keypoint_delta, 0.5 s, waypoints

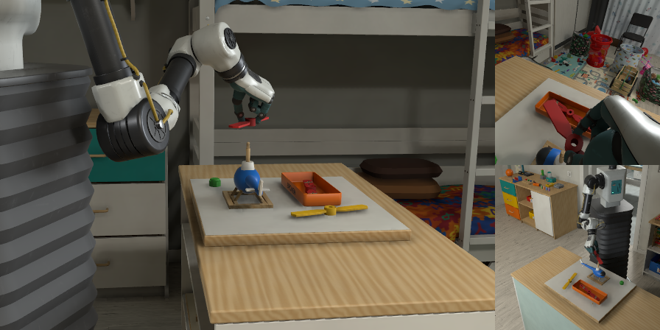R 8 199 1497, -13 89 44, 96 0 28, 10, tips 15 31 124, 15 66 125, 6 45 63, -10 43 56, -22 42 51. Base. Camera 419, 0 20 98, 100 -2 0

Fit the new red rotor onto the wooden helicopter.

R503530516500500497480500495t501514496i502487497m500500500r500499500l501500500 B500500500
